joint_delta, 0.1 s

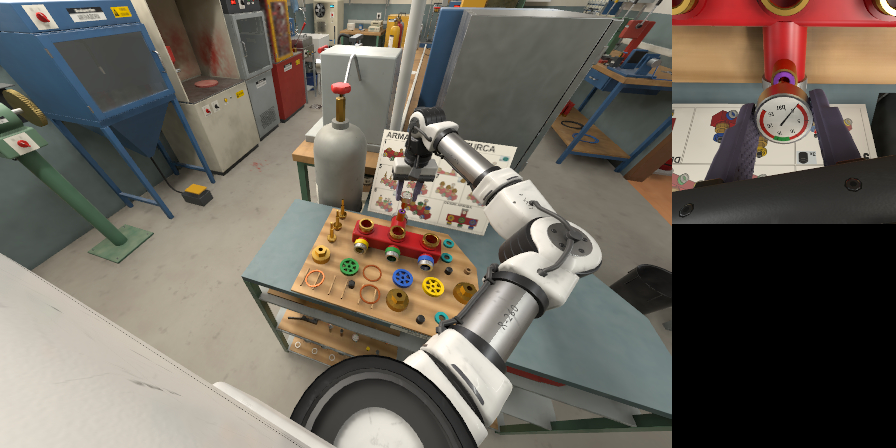R joints 35 95 -82 79 -87 99 -153, 829 49 163, -1 -1 -100, -31 95 -1, 39. Torso joints 634. Base. Camera 244 32 606, 63 28 -72, 40 -92 0

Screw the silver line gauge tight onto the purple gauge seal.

R502494495506495494503494 B500500500
